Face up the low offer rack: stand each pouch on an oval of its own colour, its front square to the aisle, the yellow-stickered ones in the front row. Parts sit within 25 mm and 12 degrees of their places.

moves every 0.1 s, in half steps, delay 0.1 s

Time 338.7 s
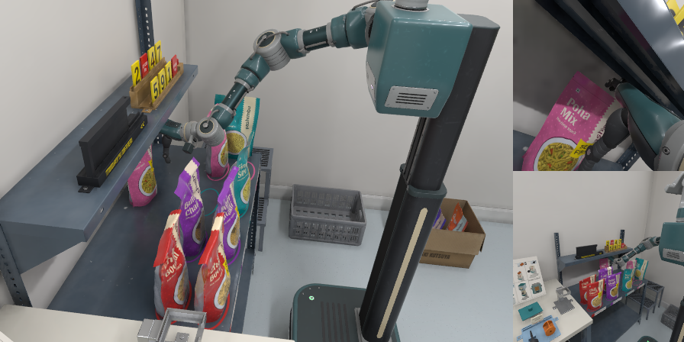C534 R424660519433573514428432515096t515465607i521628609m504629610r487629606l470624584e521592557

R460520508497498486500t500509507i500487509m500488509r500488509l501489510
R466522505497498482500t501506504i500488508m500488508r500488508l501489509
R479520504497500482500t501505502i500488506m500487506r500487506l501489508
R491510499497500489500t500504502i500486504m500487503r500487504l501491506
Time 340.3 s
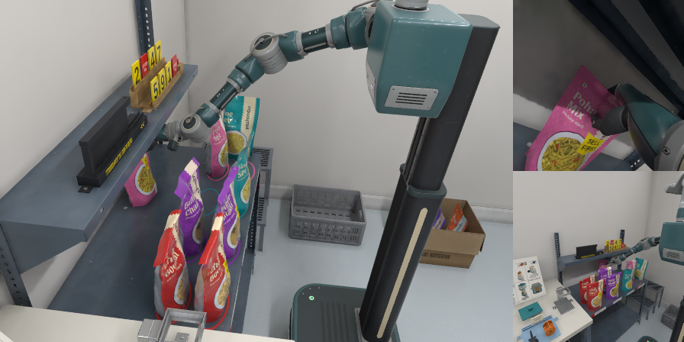C534 R415667521444582511420443516020t516542622i523578628m503577627r487573622l470592608e518593551

Ri499488499m501488499
Ri499487499m501489498r500497500l501498501
Rl501495501
Ri499487497l501496501
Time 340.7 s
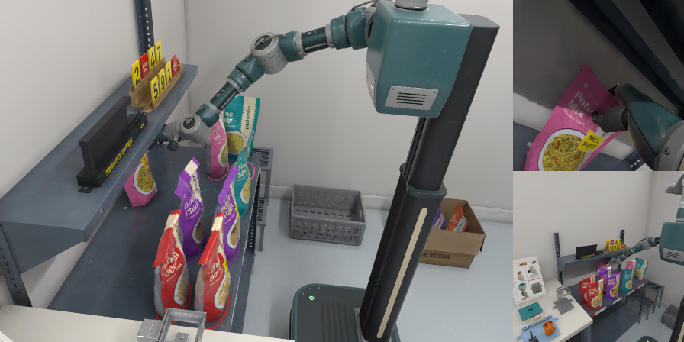C534 R415667521444582511420443516006t518547622i522569628m504566627r487567622l470594608e518593551

Ri499487497
Rl501496500
hold
R508496498l501495500
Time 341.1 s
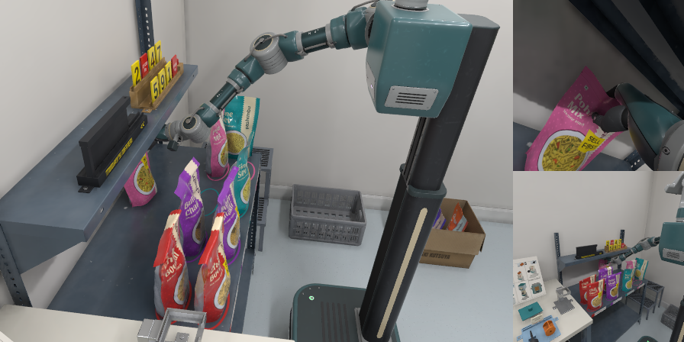C534 R415667521444582511420443516002t517546622i522563628m504563626r487566622l472587609e518593551

R517492496501500498500
R534488495500500493500
R551486494498498487500e504470540
R569488491495496481500t502512494e506460551
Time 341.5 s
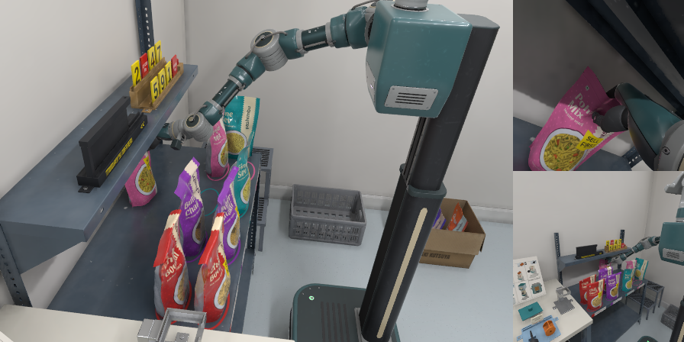C534 R419666520446584511418445516001t517546622i522562628m504562626r487566622l472583609e519591554

R582488489493494472500e510454556
R590490487495492466500e513452555
R593490486495492466500e513452548
R593494486495492469500e513458541
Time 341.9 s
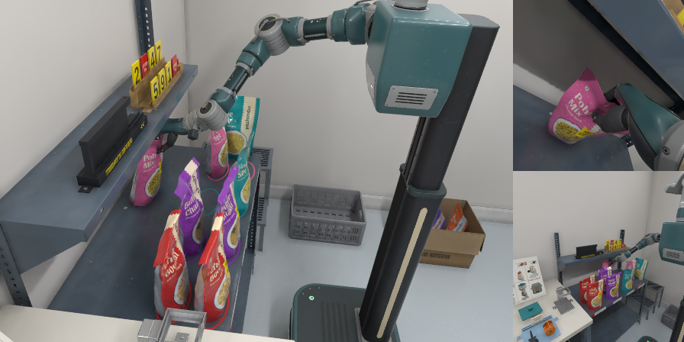C534 R434665519460591506410459514001t518546622i522562628m504562626r487565622l472583609e521583565

R589494489496492472500
R586496490497492475500
R583496487497494477500e512472526
R583496487497494477500
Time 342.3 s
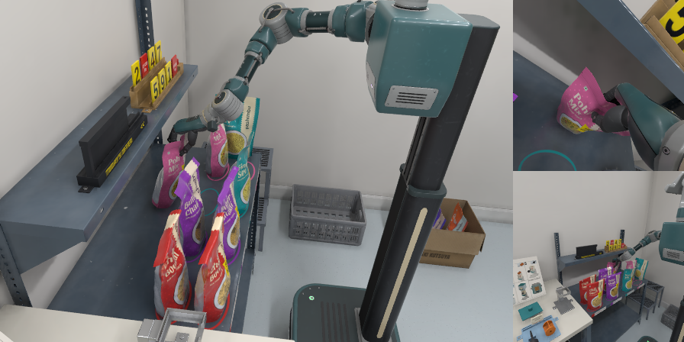C534 R455664517480598502403480510001t519546622i522562628m504562626r487565622l472583609e524576573

R577496489498494480500
R567498490499494483500
R552498492499494486500
R531498495
